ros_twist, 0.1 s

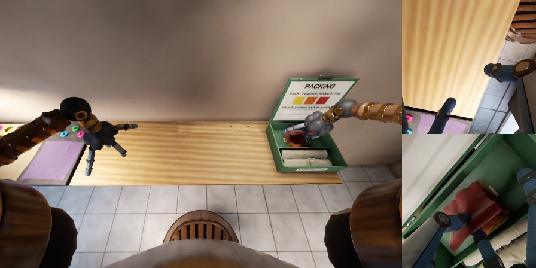R 633 -619 111, 25 0 -97, -97 0 -25, 0, tips 0 -9 179, 115 0 177, 0 11 179, -116 0 177. L 462 413 207, 0 0 -100, -50 -86 0, 79, tips 0 50 179, 146 0 157, 0 -49 179, -146 0 157. Base. Head 0 56. Camera 106 -1 872, 56 0 -83, 0 -100 0

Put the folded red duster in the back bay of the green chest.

right_twist: {linear: {x: -0.036, y: -0.004, z: -0.031}, angular: {x: 0.00, y: 0.36, z: 0.00}}
right_gripper: {position: 0.000}
right_thumb: {thumb_x: 0.000, thumb_y: 0.000, thumb_z: 0.000}
right_index: {index_x: 0.000, index_y: 0.000, index_z: 0.000}
right_middle: {middle_x: 0.000, middle_y: 0.000, middle_z: 0.000}
right_ring: {ring_x: 0.000, ring_y: 0.000, ring_z: 0.000}
left_twist: {linear: {x: 0.000, y: 0.000, z: 0.000}, angular: {x: 0.00, y: 0.00, z: 0.00}}
left_gripper: {position: 0.080}
left_thumb: {thumb_x: 0.000, thumb_y: 0.000, thumb_z: 0.000}
left_index: {index_x: 0.000, index_y: 0.000, index_z: 0.000}
left_middle: {middle_x: 0.000, middle_y: 0.000, middle_z: 0.000}
left_ring: {ring_x: 0.000, ring_y: 0.000, ring_z: 0.000}
cmd_vel: {linear: {x: 0.000, y: 0.000}, angular: {z: 0.00}}
head: {pan: 0.00, tilt: 0.00}
